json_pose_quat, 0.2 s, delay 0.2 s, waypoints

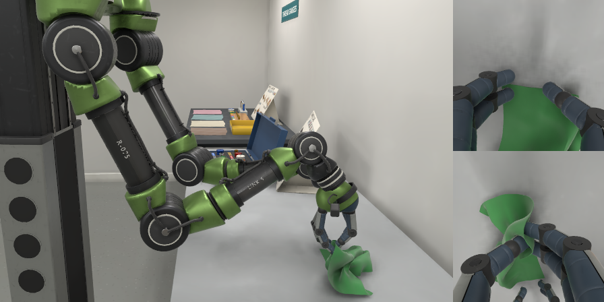R 596 -146 924, 1 0 -100, -98 21 -1, 0, tips 0 -4 145, 12 2 146, -12 3 148. L 643 37 848, 0 0 -100, 100 -2 0, 31, tips 0 25 145, 12 -23 147, -12 -23 147. Base. Camera 355 -984 1351, -1 97 -24, 100 1 1
{"right": {"position": [0.596, -0.146, 0.924], "rotation": [0.004, -0.628, 0.778, -0.001], "gripper": 0.000, "thumb": [0.000, -0.004, 0.145], "index": [0.012, 0.002, 0.146], "middle": [-0.012, 0.003, 0.148]}, "left": {"position": [0.643, 0.037, 0.848], "rotation": [0.001, 0.713, 0.701, 0.002], "gripper": 0.031, "thumb": [0.000, 0.025, 0.145], "index": [0.012, -0.023, 0.147], "middle": [-0.012, -0.023, 0.147]}, "base": [0.000, 0.000, 0.000]}

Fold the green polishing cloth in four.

{"right": {"position": [0.596, -0.146, 0.925], "thumb": [0.000, 0.016, 0.134], "index": [0.012, -0.015, 0.137], "middle": [-0.012, -0.016, 0.137]}, "left": {"position": [0.631, 0.017, 0.846], "rotation": [-0.003, 0.709, 0.705, 0.002], "thumb": [0.000, 0.024, 0.146], "index": [0.012, -0.024, 0.147]}}
